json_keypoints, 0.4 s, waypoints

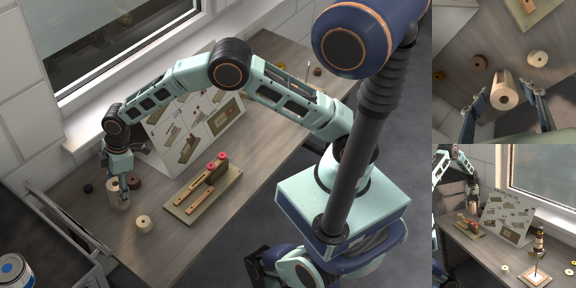R 408 516 74, 1 17 -99, -100 2 -1, 80. Base. Camera -426 661 1135, 59 -35 -73, -51 -86 0
{"arm": {"points": [406.7, 496.2, 192.7, 458.2, 515.1, 74.8, 358.2, 517.5, 73.9]}, "base": [0.0, 0.0, 0.000]}

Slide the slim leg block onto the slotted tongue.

{"arm": {"points": [406.5, 487.9, 190.4, 457.7, 514.5, 74.0, 357.9, 516.9, 73.4]}}
